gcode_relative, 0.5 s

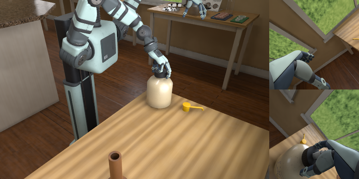R 447 -61 166, 0 0 -100, 96 -28 0, 71, tips 13 -2 104, 20 82 105, 5 81 105, -9 34 51. L 506 247 366, 0 0 -100, -100 0 0, 81, tips 13 10 103, 18 -89 104, 3 -89 105, -11 -90 102. Base. Camera 717 -918 641, -36 76 -54, 90 43 0

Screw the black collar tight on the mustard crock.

T1 G91 G1 X0.3 Y0.3 Z0.9 A0.3 B-0.2 C57.6 S70.7
T1 M100 (middle) 0.1 -1.3 0.2
T1 M100 (ring) -0.4 -0.1 1.5
T2 G91 G1 X0.4 Y-1.4 Z0.1
